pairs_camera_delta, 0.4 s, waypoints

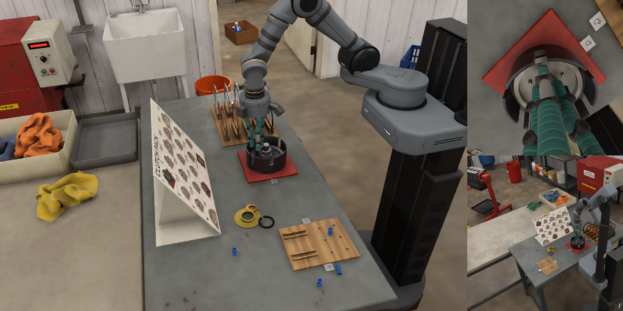R 82 -39 1355, 7 80 60, -20 -58 79, 19. Base. Camera 1753, -6 -80 -60

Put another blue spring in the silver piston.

position x=+24 y=-24 z=-84 rotation rx=+0.0 ry=+0.1 rz=-0.1 grip=+6 | base forward=+0 left=+0 turn_left=+0.0
